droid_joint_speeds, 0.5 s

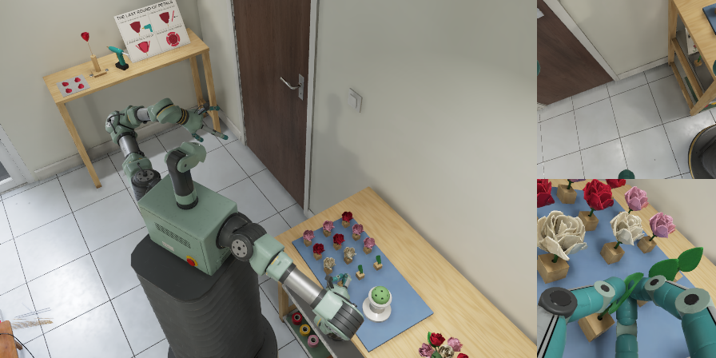R joints -27 78 -47 106 -77 -60 -98, 323 -441 93, 93 19 -30, 19 -98 -2, 4, tips 0 -10 147, 8 6 146, -8 5 146. L joints 84 64 -42 142 -128 108 -64, 418 221 493, 65 -32 -69, -33 -94 13, 142, tips 0 82 147, 71 -41 147, -71 -41 147. Torso joints 487. Base. Camera -583 -760 1708, 54 39 -74, 56 -83 -4

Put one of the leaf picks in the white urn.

[-0.03, 0.05, 0.01, 0.05, 0.05, -0.04, 0.00, 1.00, 0.000, 0.000, 0.000, 0.000, 0.000, 0.000, 0.000, 0.000, 0.000, 0.00, 0.00, 0.00, 0.00, 0.00, 0.00, 0.00, 0.00, 0.000, 0.000, 0.000, 0.000, 0.000, 0.000, 0.000, 0.000, 0.000, 0.000, 0.000, 0.000, 0.000]
